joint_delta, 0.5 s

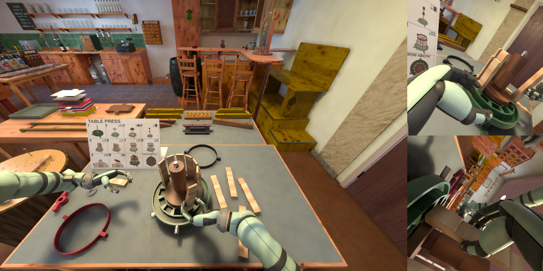R joints 6 18 -35 120 76 -41 -115, 356 47 148, 82 54 -18, -53 84 11, 25, tips 12 20 104, 20 57 105, 5 58 105. L joints 72 67 -123 61 2 100 90, 427 321 141, -48 -85 -22, -87 49 1, 42, tips 13 -12 104, 20 -66 105, 5 -67 106. Torso joints 249. Base. Head 0 32. Camera 122 1 631, 79 0 -62, 0 -100 0

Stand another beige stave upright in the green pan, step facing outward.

R510497505506451448589485t503521494i498488497m500491497 L499500500499500501500501t500500500i500500500m500500500 B500500500 E499500
